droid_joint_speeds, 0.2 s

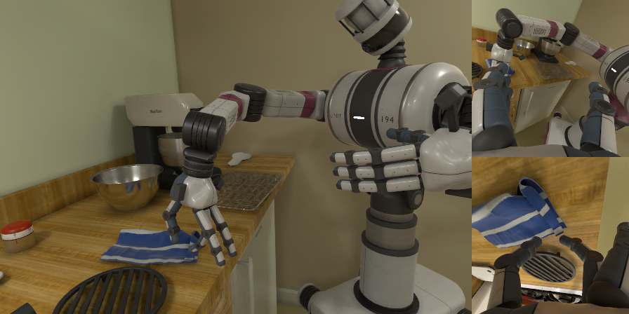R joints 103 -2 73 52 -87 -76 -71, 689 12 48, 25 -6 -97, -56 81 -19, 28, tips 0 -23 145, 23 101 131, 0 23 146, -23 101 131. L joints 120 91 62 118 -5 -55 15, 428 241 241, 14 -99 -7, -95 -16 26, 126, tips 0 76 145, 23 -74 147, 0 -74 147, -23 -74 147. Torso joints 209. Camera 816 556 347, -41 -88 -22, -90 43 -5

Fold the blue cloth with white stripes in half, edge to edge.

[0.00, 0.00, 0.00, 0.00, 0.00, 0.00, 0.00, 0.76, 0.000, 0.000, 0.000, 0.000, 0.000, 0.000, 0.000, -0.005, -0.002, 0.000, 0.000, 0.000, 0.00, 0.00, 0.00, 0.00, 0.00, 0.00, 0.00, 0.00, 0.000, 0.000, 0.000, 0.000, 0.000, 0.000, 0.000, 0.000, 0.000, 0.000, 0.000, 0.000, 0.000]
